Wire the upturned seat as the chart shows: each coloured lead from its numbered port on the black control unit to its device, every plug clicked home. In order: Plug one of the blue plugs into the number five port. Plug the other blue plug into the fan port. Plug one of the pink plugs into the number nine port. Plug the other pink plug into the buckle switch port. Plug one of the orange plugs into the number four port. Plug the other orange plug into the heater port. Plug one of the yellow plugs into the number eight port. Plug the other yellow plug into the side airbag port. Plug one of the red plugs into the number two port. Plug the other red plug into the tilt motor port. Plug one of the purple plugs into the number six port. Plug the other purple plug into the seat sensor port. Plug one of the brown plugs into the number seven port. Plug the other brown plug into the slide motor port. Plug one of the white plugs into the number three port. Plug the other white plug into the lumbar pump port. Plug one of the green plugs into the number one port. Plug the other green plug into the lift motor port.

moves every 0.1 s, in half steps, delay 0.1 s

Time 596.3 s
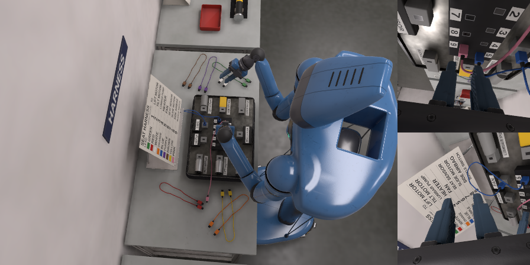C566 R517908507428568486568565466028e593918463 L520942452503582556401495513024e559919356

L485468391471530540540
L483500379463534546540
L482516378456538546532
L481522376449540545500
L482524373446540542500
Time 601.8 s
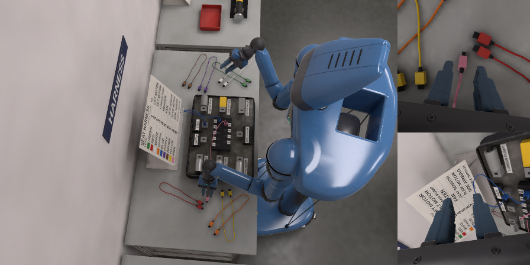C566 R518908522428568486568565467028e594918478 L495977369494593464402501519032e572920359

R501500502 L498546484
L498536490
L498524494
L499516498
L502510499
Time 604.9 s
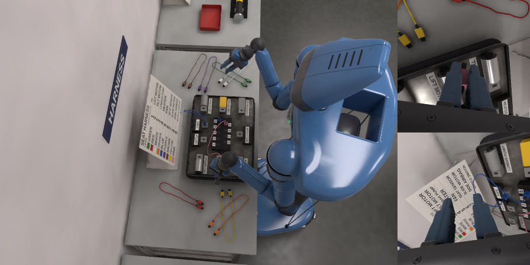C566 R518908522428568486568565467028e594918478 L506942395470595508421470553013e584918349

L547482621526550485500
L548486623526552483500
L550486622524552484500
L550484622522550485500
L549484621518550486500
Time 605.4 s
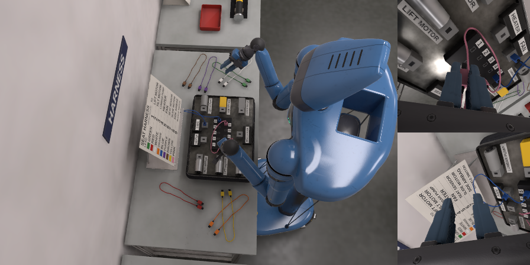C566 R518908522428568486568565467028e594918478 L519937428494592538448464577013e572920357

L548486619516550485500
L547486617511548485500
L547486615507544484500
L547486615503542486500
L546484613501540487500
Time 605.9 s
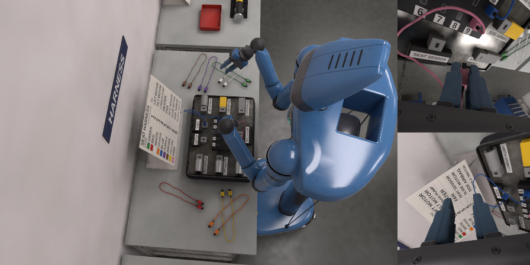C566 R518908522428568486568565467028e594918478 L532933460525587543480461590013e556917378

L544494609498536486500
L543510606494532485500
L535530585483526485500
L520548548469518487500
L508556520460514486500
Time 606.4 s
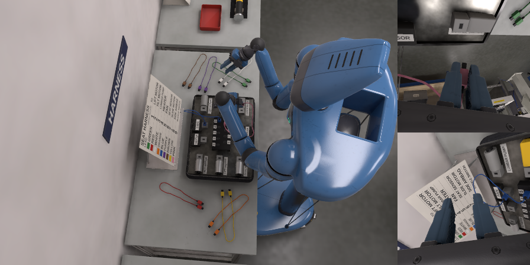C566 R518908522428568486568565467028e594918478 L543937486548585523504472596013e548906404

L503548507461508490500
L501534502467502494500
L501518497481500497500
L501506497
hold
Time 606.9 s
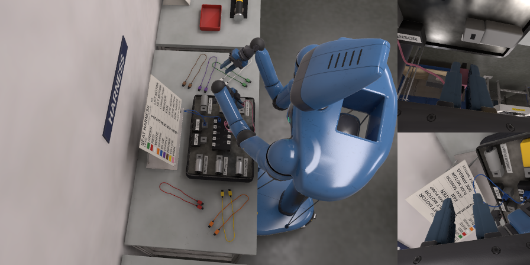C566 R518908522428568486568565467028e594918478 L543947487555584497508499600013e544896416

hold
L498530501500502500500
L494560502498506501500
L495558504
L497540503500500500500
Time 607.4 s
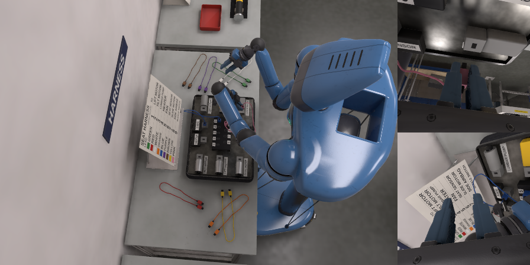C566 R518908522428568486568565467028e594918478 L543955487555583495510499599013e543894419

L500524500
L502514499
L502510499
L499510498
L500510500
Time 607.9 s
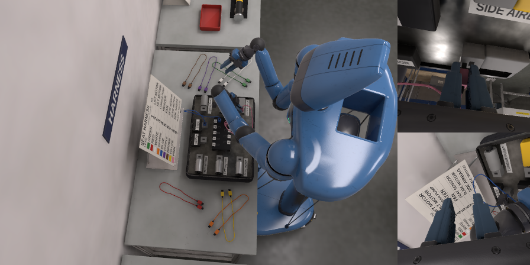C566 R518908522428568486568565467028e594918478 L543961488555583495510499599013e542892420

L500508500
hold
hold
L500494500
L500486500
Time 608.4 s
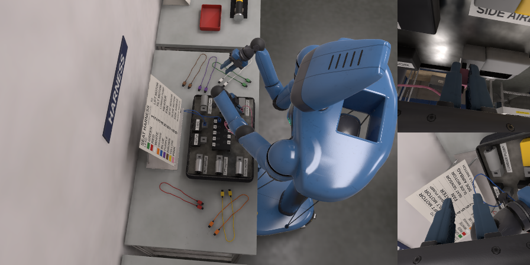C566 R518908522428568486568565467028e594918478 L543961487555583495510499600013e542892420

L501486502
L502496499
hold
hold
hold
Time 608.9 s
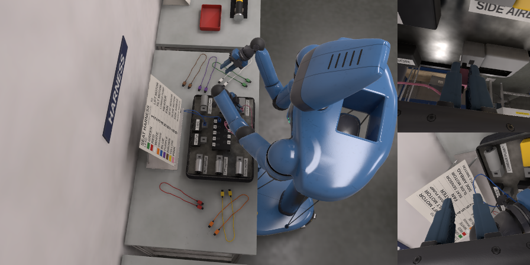C566 R518908522428568486568565467028e594918478 L543960488555583495510499600013e542893419

hold
L501506513
L502512521
L502512516
L500508506
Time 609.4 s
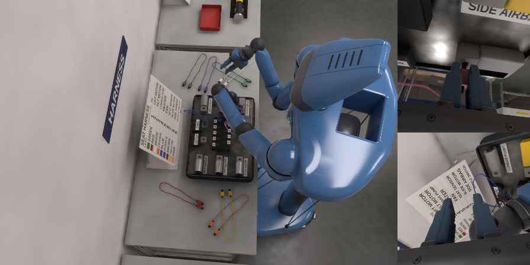C566 R518908522428568486568565467028e594918478 L543962491555583495510500599013e541888424

hold
hold
hold
hold
L501494502
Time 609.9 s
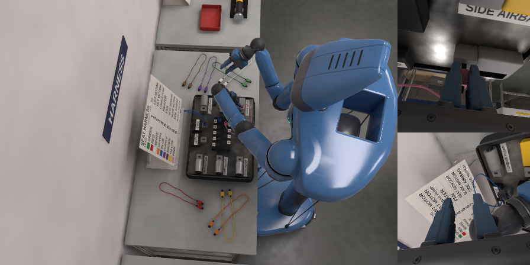C566 R518908522428568486568565467028e594918478 L543962491555583495510499599013e541888424

L498484501
L498486501
L497494499
hold
hold
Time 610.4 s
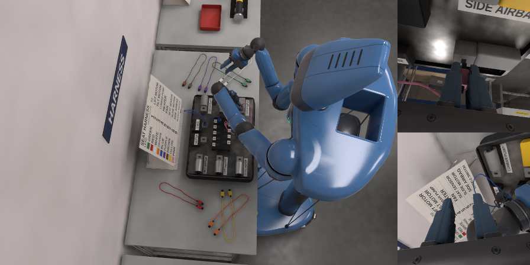C566 R518908522428568486568565467028e594918478 L543959491555583495510499600013e541889423

hold
L501508497
L501514497
L502512499
L500508500
hold
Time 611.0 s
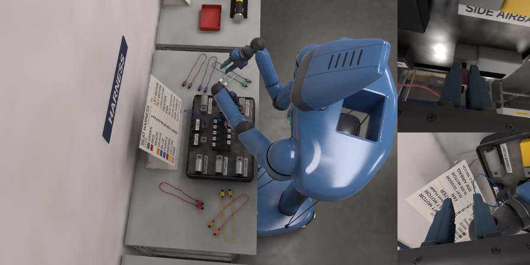C566 R518908522428568486568565467028e594918478 L543962491555583495510499599013e541887424

hold
hold
L500494500
L500484500501500502500
L504486498
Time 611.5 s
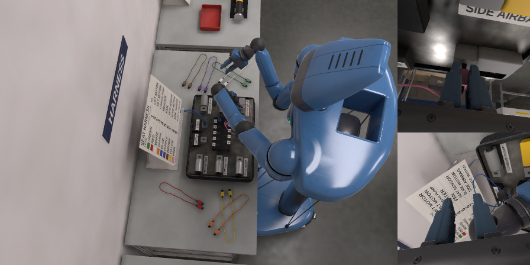C566 R518908522428568486568565467028e594918478 L543961491555584495510499600013e541889423

L506494498
L506498500
hold
L500500500
hold
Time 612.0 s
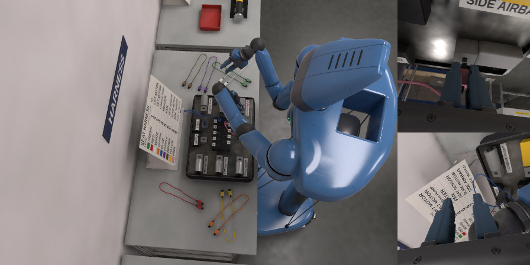C566 R518908522428568486568565467028e594918478 L544960490555584495510499599013e542890422

hold
hold
L500506500
L500512500
L500512500
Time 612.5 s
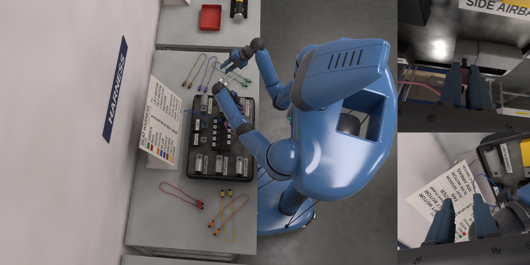C566 R518908522428568486568565467028e594918478 L544961490555584495510499599013e542889423

L498508501
hold
L500506500
hold
hold
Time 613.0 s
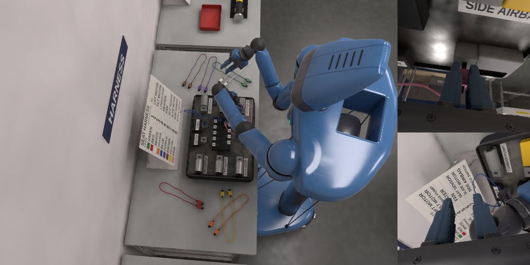C566 R518908522428568486568565467028e594918478 L544961491555583495510499599013e541888423

L500494500
L498484501
hold
L497496499
hold
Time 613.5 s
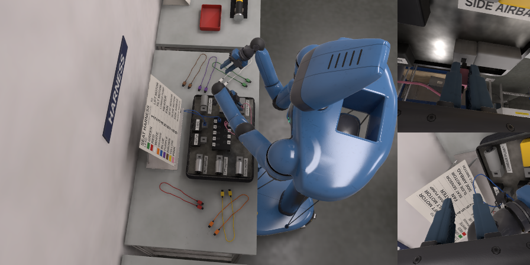C566 R518908522428568486568565467028e594918478 L543960491554584495510499599013e542890422

hold
L498500501
hold
hold
hold
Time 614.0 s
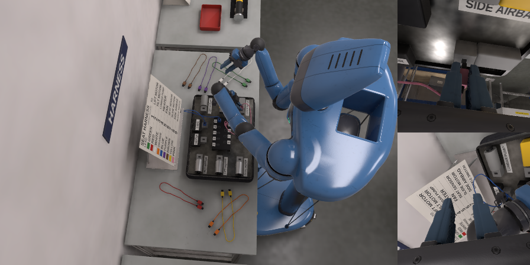C566 R518908522428568486568565467028e594918478 L543960491555584495510499599013e541889423

L502506499
L502512499
L502512499
L502510499
hold
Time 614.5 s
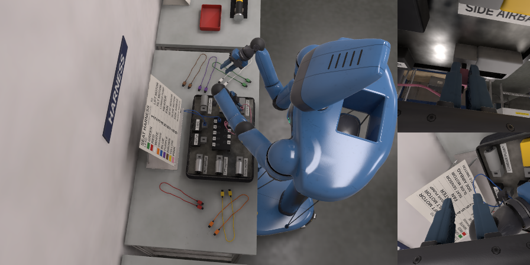C566 R518908522428568486568565467028e594918478 L543962491555584495510499599013e541888423

hold
hold
L500506500
L500510500
L501518502
L501524502
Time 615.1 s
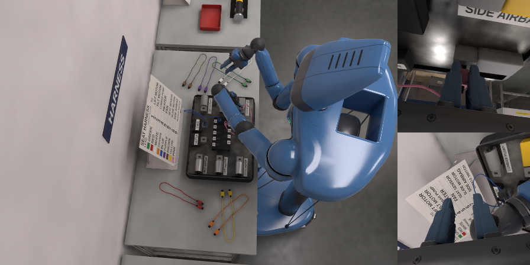C566 R518908522428568486568565467028e594918478 L543963491555583495510499599013e540886425

L501522502
hold
hold
hold
L498518501
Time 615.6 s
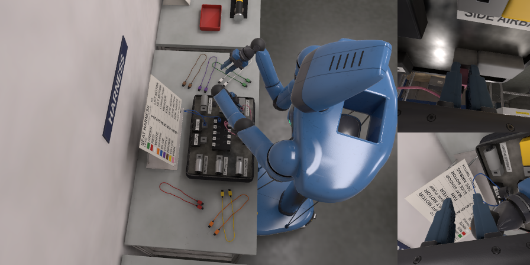C566 R519908522428568486568565467028e594918478 L543964491555583495510499599013e540884426

L496518502
L497520503
hold
L502520504
L503520501
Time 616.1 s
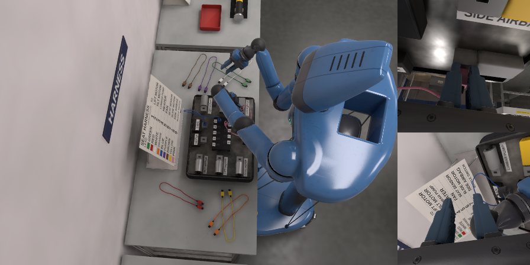C566 R519907521428568486568565467028e594918478 L543964491556583495511498599013e539883427

L502520499
L499520498
L498520501
hold
hold
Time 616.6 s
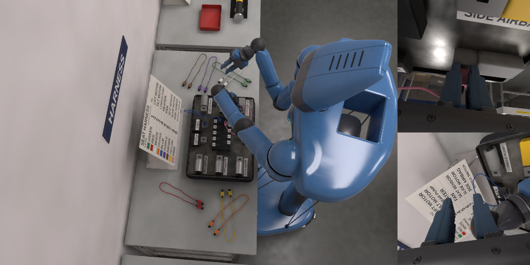C566 R519907522428568486568565467028e594918478 L543964491556583495511498599013e539884426

hold
L499506503
L498494501499498503510
L498490501499500503507
hold
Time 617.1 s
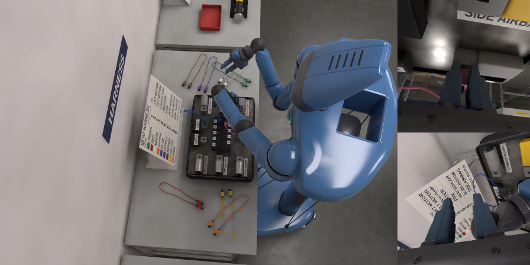C566 R518908523428568486568565467028e594918478 L543964491555583495510499600015e541888424

L501496497500500500500
hold
L502496499501498502500
L503492501502498506500
L506492500501498508500
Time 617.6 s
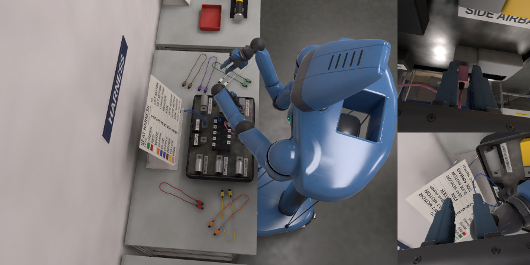C566 R518908522428568486568565467028e594918478 L543962491554584496509499600020e542890422

L506490500500496506500
L506492498500496504500
hold
hold
L500500500500502500480
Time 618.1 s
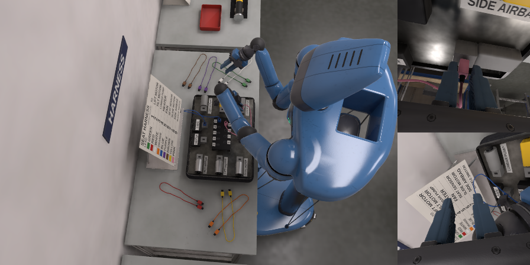C566 R518908522428568486568565467028e594918478 L544960490550587497507499600020e544894419

hold
hold
hold
hold
hold
